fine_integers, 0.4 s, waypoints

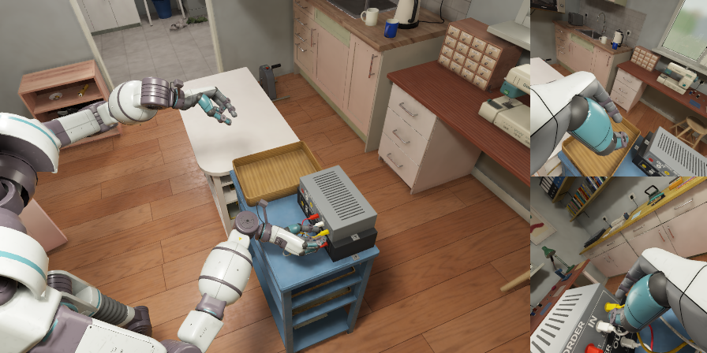R 795 -73 133, 92 13 -37, 13 -99 -4, 10, tips 22 36 153, 23 80 155, 9 54 90. L 630 291 439, 56 -47 -68, -64 -77 0, 9, tips 21 -38 153, 23 -79 155, 9 -55 93. Base. Camera 455 -670 1113, 20 68 -71, 93 -35 -7
79477,-7334,13339,-25107,-1339,-17065,1031,2175,3622,15333,2317,7979,15459,854,5406,8981,63034,29054,43893,25001,-8968,10874,878,2125,-3762,15293,2334,-7898,15485,887,-5462,9259,0,0,0

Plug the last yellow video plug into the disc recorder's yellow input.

76418,-9614,16779,-24502,-2775,-16580,930,2175,3722,15333,2292,7907,15473,851,5348,9191,63000,29029,43929,25002,-8969,10878,993,2119,-3765,15295,2345,-7885,15454,886,-5472,9261,-20,-15,-3
